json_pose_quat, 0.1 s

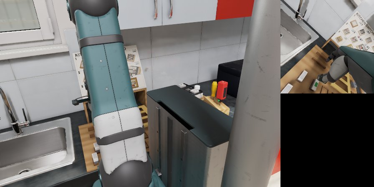R 54 -492 199, 0 -1 -100, -4 -100 1, 35, tips 15 12 125, 15 81 126, 6 44 74. Base. Camera 128 285 652, -34 -84 -42, -92 40 -6
{"arm": {"position": [0.054, -0.492, 0.199], "rotation": [0.006, 1.000, -0.022, 0.000], "gripper": 0.035, "thumb": [0.015, 0.012, 0.125], "index": [0.015, 0.081, 0.126], "middle": [0.006, 0.044, 0.074]}, "base": [0.000, 0.000, 0.000]}

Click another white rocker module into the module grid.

{"arm": {"position": [0.048, -0.493, 0.159], "rotation": [0.011, 1.000, -0.028, 0.001], "middle": [0.006, 0.043, 0.074]}}
